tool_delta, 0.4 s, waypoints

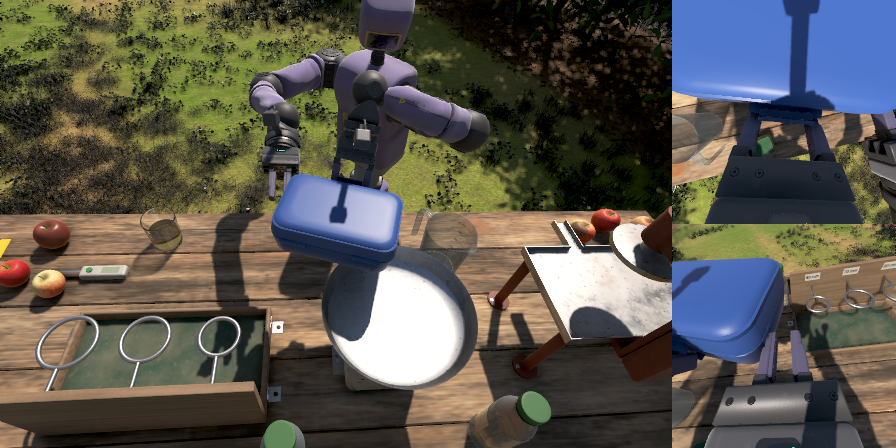R -77 472 472, 3 28 -96, -100 -1 -3, 15. L 52 464 486, -15 82 -55, -97 -2 24, 47. Camera 765, 5 76 65, 100 -6 0

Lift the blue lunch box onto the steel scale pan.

R512455545497500502501 L530447525499501504490
